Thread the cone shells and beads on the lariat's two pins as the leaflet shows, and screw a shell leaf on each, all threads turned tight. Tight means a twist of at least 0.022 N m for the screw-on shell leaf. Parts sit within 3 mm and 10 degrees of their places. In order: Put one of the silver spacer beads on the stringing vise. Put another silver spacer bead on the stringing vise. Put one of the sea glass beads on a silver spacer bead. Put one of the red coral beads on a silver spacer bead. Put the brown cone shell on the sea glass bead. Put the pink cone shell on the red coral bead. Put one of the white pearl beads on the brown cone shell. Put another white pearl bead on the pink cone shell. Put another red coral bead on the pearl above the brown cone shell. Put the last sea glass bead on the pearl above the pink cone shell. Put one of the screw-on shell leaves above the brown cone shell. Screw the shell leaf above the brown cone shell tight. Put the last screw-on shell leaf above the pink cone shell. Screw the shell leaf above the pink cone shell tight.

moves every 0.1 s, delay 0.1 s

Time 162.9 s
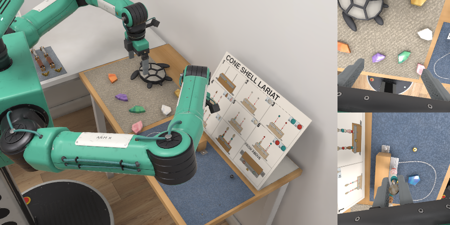C544 R521724468500600500426500433017e500653379 L471707535500600500551500414110e409664603

R500501503501554500500
R500501503500553499500e500493506
R500501503500553499500
R501501503501554499500
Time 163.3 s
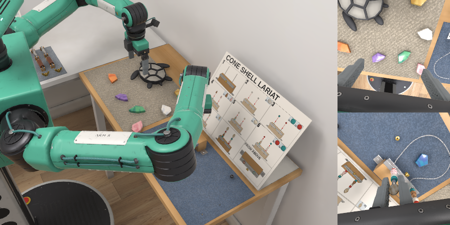C544 R520724468500600499400500509017e499650379 L471707534500600500551500414110e409664603

R501501503501554499500e499493505
R502501503501554499500
R502501503500554499500
R502501502501554500500e499492506
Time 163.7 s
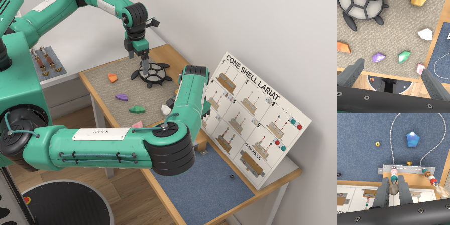C544 R520724468500600500439500579017e499647380 L470707535500600500551500414110e409664603

R502501502501554499500
R503501502500554499500
R503501502501550500500
R503501501501531499500
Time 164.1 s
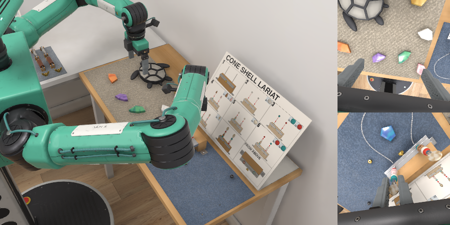C544 R520724468500600499516501599017e498643382 L470707535500600500551500414110e409664603

hold
R503501501500502500500
hold
hold
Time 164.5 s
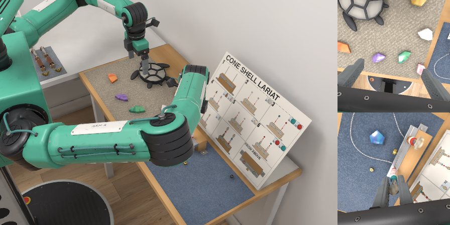C544 R520724468499600499542501591017e498642382 L470707535500600500551500414110e409664603

R500500500500500500500
hold
hold
hold
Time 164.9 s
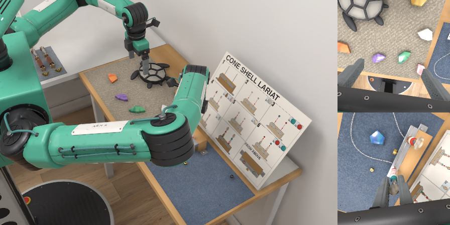C544 R520724468499600499542501591017e498642382 L471707535500600500551500414110e409664603

R499499500
hold
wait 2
R499499500500500500511
hold
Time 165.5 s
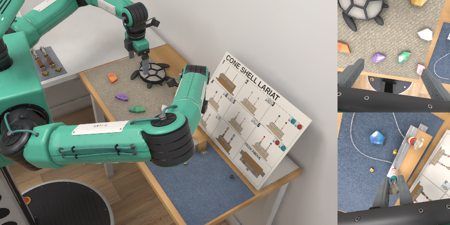C544 R520724468499600499542501591017e498642382 L471707535500600500551500414110e409664603

hold
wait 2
R500499499
R501499498500500499500
R501499498500487499500
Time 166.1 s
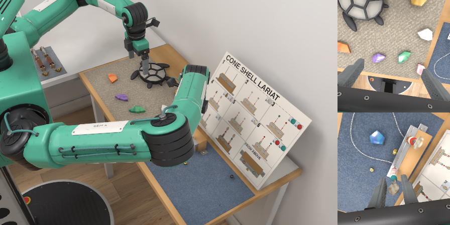C544 R520724468499600499542501591028e498642382 L471707535500600500551500414110e409664603

R500499499500466500500
R499500500500453500500
R499500500500449500500e503509500
R499499500500449500500
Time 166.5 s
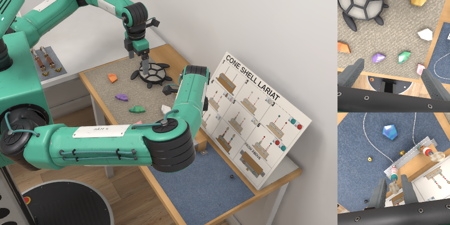C544 R520724468500600500489500599028e498645380 L471707535500600500551500414110e409664603

R499499500500449500500
R498499500500449500500e502507501
R499499500500450500500
R499499500499449500500
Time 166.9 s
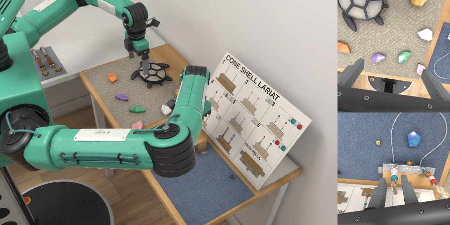C544 R520724468500600500422500563028e499648379 L471707535500600500551500414110e409664603

R499499500499449500500e502505501
R499499500500449500500
R499499500500450500500
R499500499500449500500
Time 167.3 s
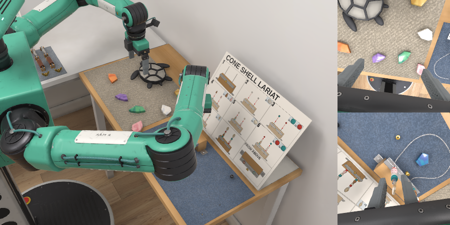C544 R520724468500600500401500489028e499651379 L471707535500600500551500414110e409664603

R499500499500449500500e502506502
R499499500499449500500
R498499500499449500500
R499499500500450501500e501504501
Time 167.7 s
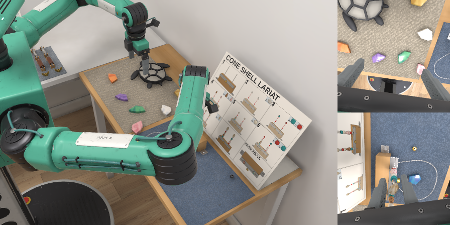C544 R520724468500600500438500422028e500653378 L471707535500600500551500414110e409664603

R499499500500450500500
R499499500499449500500
R499499500499449500500
R499499500500449500500e501503501
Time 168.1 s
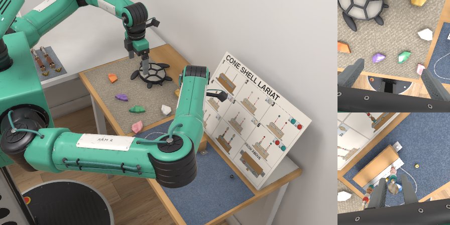C544 R520724468500600500511500401028e500656378 L471707535500600500551500414110e409664603

R499499499500449500500
R499499500500449500500
R499500500499449500500
R499499500499463500500
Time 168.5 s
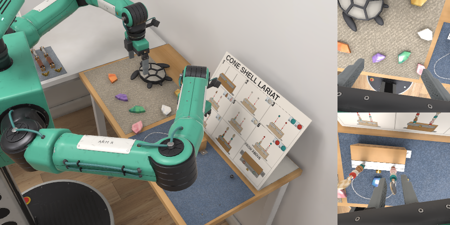C544 R520724468500600500578500437028e501658377 L471707535500600500551500414110e409664603

R499499500500484500500
hold
hold
R499499500500500500472
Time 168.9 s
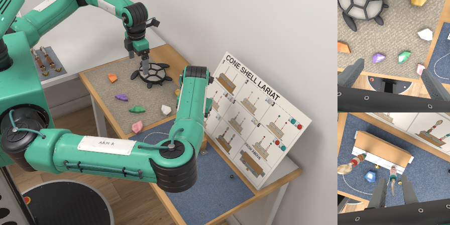C544 R520724468500600500591500458028e501659377 L471707535500600500551500414110e409664603

hold
hold
hold
hold
R499499499500514499500e500496503
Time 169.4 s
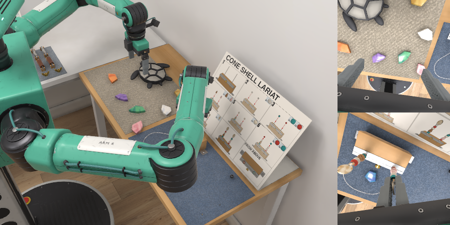C544 R520724468500600500591500458007e501659377 L471707535500600500551500414110e409664603

R499499499500535499500
R499499499500548500500
R499499499500551500500e500495503
R500499499500550500500
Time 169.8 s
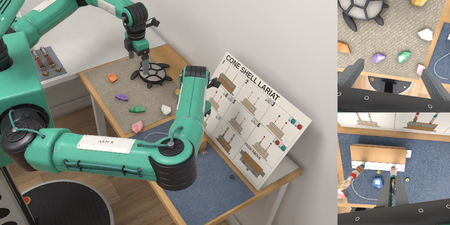C544 R520724468500600500563500423007e501658378 L471707535500600500551500414110e409664603

R500499499500551499500
R500499499500552499500e500496503
R500499499500551499500
R500499499500551499500e499493502
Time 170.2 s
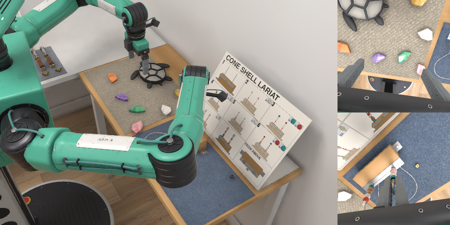C544 R520724468500600500491500400007e500656378 L471707535500600500551500414110e409664603

R500499499501551499500
R500499499501551500500
R500499499500552500500
R500499499500551499500e499492503
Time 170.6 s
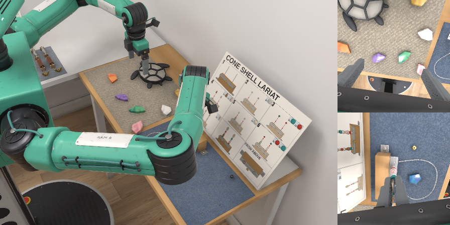C544 R520724468500600500423500436007e500654378 L471707535500600500551500414110e409664603

R500499499500551499500
R499499499500551499500
R499499499500551499500
R499499499500551500500e499493503
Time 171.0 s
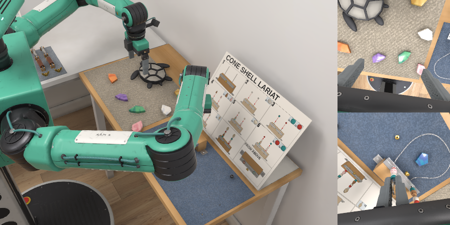C544 R520724468500600500400500510007e500651379 L471707535500600500551500414110e409664603

R499499499500551500500
R499499499500551499500
R499499499500551499500e499493503
R499499499500551499500
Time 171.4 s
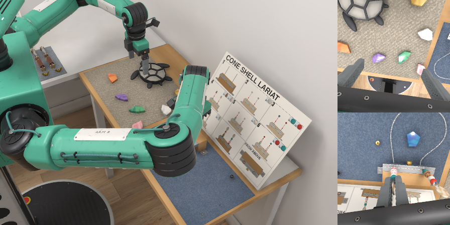C544 R520724468500600500437500577007e499648380 L471707535500600500551500414110e409664603

R499499499500551500500
R499499499501550500500e498492504
R499499499500550499500
R499499499500537499500
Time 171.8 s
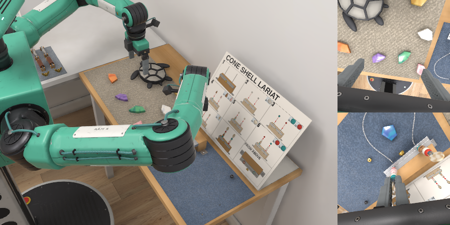C544 R520724468500600500510500599007e498644381 L471707535500600500551500414110e409664603

R499499499500517500500
hold
hold
R499499499500499500521
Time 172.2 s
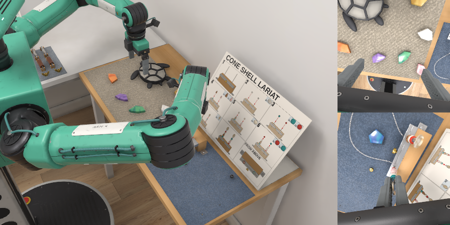C544 R520724468500600500543500590007e498643381 L471707535500600500551500414110e409664603

hold
hold
hold
R499499500500495500500
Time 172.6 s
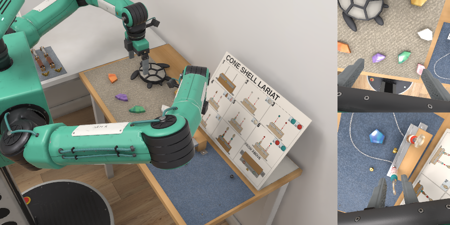C544 R520724468500600500542500591028e498643381 L471707535500600500551500414110e409664603

R499499500500476500500
R499499500500458500500
R499499500499451500500e503507501
R499499500499450500500
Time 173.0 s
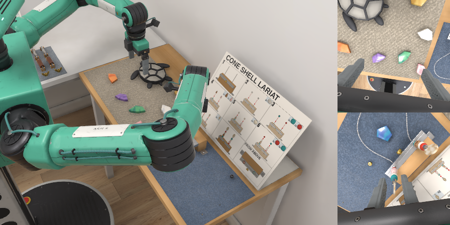C544 R520724468500600500508500600028e498645380 L471707535500600500551500414110e409664603

R499499500500449500500
R499499500500449500500e502507499
R499499500500449500500
R499499500500449500500
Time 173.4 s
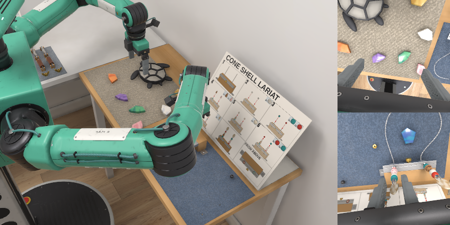C544 R520724468500600500436500577028e499648380 L471707535500600500551500414110e409664603

R499499500500449500500e502508500
R499499500500449500500
R499499500500450500500e502506502
R499500499499450500500
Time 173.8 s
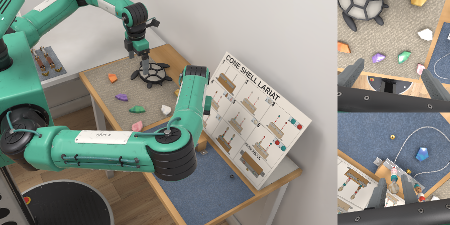C544 R520724468500600500400500508028e500651379 L471707535500600500551500414110e409664603

R499499499499449500500
R499499500500449500500e501504501
R499499500500450500500
R499499500500449500500
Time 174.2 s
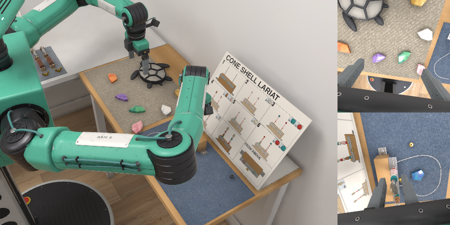C544 R520724468500600500423500436028e500653378 L471707535500600500551500414110e409664603

R499499500499449501500
R499499499499449500500e502505503
R499499500500449500500
R499499500500450500500
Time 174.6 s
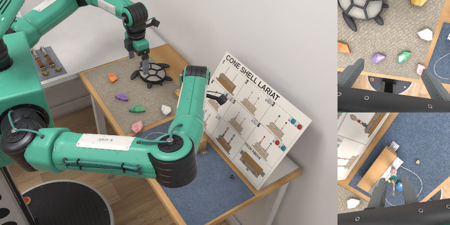C544 R520724468500600500491500400028e500656378 L471707535500600500551500414110e409664603

R499500500499449500500e501503501
R499499500499449500500
R498499500500449500500
R499499500500455500500
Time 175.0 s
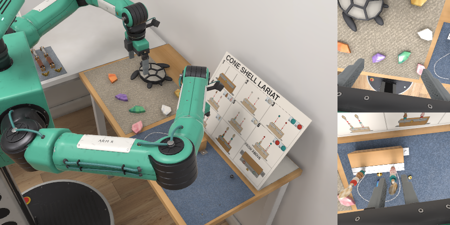C544 R520724468500600500565500424028e501657378 L471707535500600500551500414110e409664603

R499499500500473500500
hold
hold
R499499499499500500472
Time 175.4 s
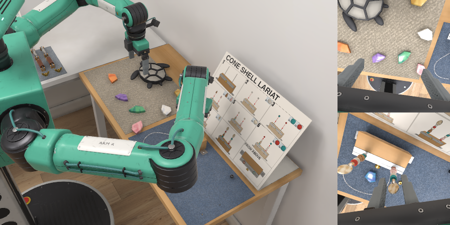C544 R520724468500600500591500458028e501659377 L471707535500600500551500414110e409664603

Re500497502
hold
hold
R499499500500501500500
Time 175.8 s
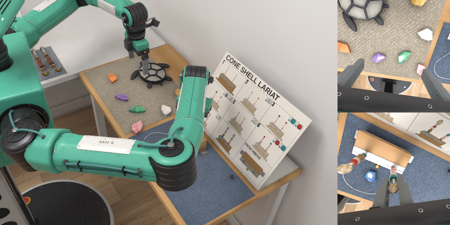C544 R520724468500600499591500458017e501658378 L471707535500600500551500414110e409664603

R499499500500514500500
R499499500501535500500
R499499500501547500500e500496502
R500499500500550500500
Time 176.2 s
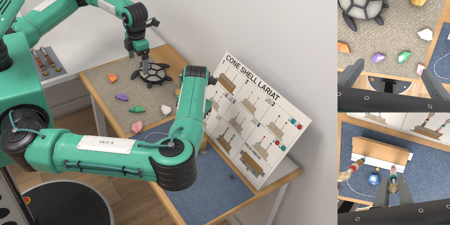C544 R520724468500600500577500436017e501658378 L471707535500600500551500414110e409664603

R500499500500551499500
R500499500501551499500
R500499500501551500500e499494501
R500499499501551500500
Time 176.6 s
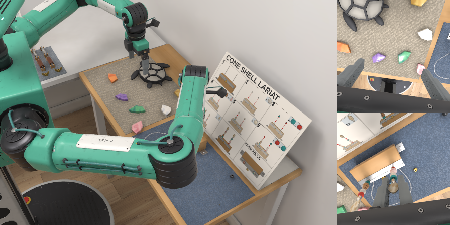C544 R520724468500600500510500401017e501657378 L471707535500600500551500414110e409664603

R500499499500550499500
R500499499500550499500
R500499499501551499500e499494501
R500499499501551499500
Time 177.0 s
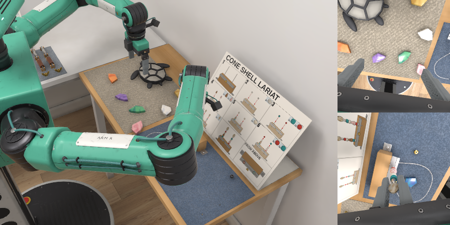C544 R520724468500600499437499423017e500654379 L471707535500600500551500414110e409664603

R500499499500551500500
R500499499500551500500e499494502
R500499499501551499500
R500499499500551499500
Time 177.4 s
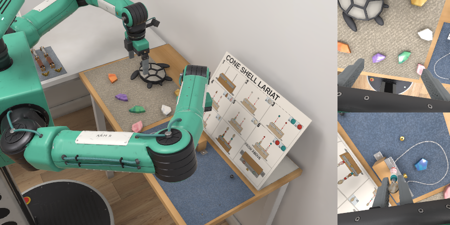C544 R520724468499600500401499490017e500651379 L471707535500600500551500414110e409664603

R499499499500550499500
R499499499500551499500e499493503
R499499499500551499500
R499499499500550499500
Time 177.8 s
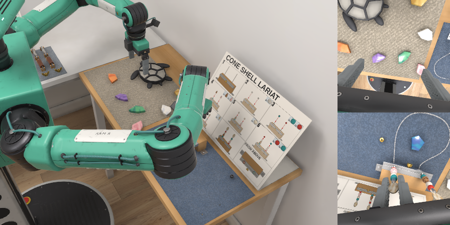C544 R520724468500600500423500564017e499649380 L471707535500600500551500414110e409664603

R499499499500551500500e499493504
R499499499500551500500
R499499499500550499500
R499499499500551499500e499493505
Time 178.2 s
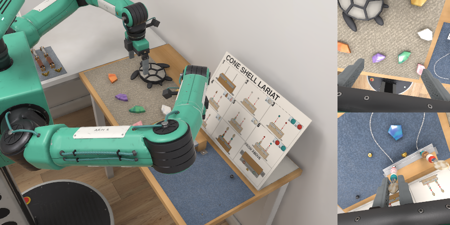C544 R520724468500600500490500600017e498646380 L471707535500600500551500414110e409664603

R499499499500537500500
R499499499500517500500
hold
hold
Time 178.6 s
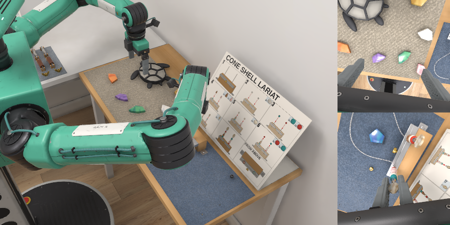C544 R520724468500600500542500591017e498643381 L471707535500600500551500414110e409664603

R499499500500499500511
hold
hold
hold
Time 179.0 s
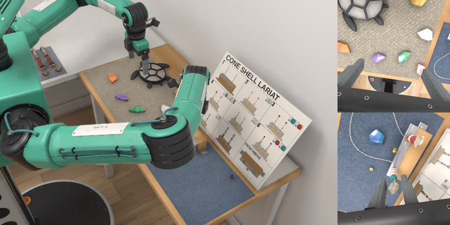C544 R520724468500600500542500591028e498643381 L471707535500600500551500414110e409664603

R499499500500495500500
R499499500500476500500
R499499499500458500500e502506500
R499500499500451500500
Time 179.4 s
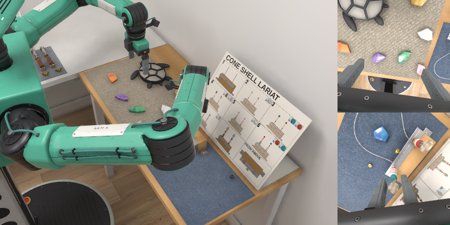C544 R520724468500600500518500598028e498644381 L471707535500600500551500414110e409664603

R499499500500449500500
R499499500500449500500e502507500
R499499500500449500500
R499499500500449500500
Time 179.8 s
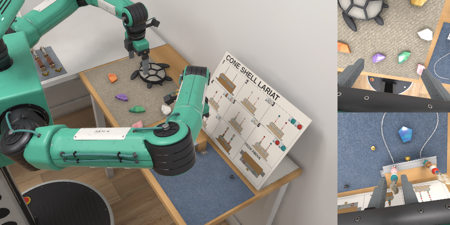C544 R520724468500600500444500583028e499647380 L471707535500600500551500414110e409664603

R499499499499449500500
R499499499499449500500e502505501
R499499500500450500500
R498499500500450500500
